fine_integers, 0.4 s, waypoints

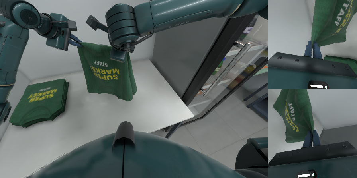R 506 24 1223, 77 11 -63, 63 -28 73, 7. L 587 215 1223, 70 -22 -69, -63 29 -73, 7. Base. Head -4 48. Camera 108 -6 1423, 67 -5 -74, -7 -100 0
50562,2353,122316,19593,15491,10377,667,58713,21516,122262,-13917,20769,-8394,705,0,0,0,-710,8393

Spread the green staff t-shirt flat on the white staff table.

52108,3847,122810,18339,16790,11002,552,57821,23952,122800,-14929,19301,-8262,640,6,26,4,-728,8393
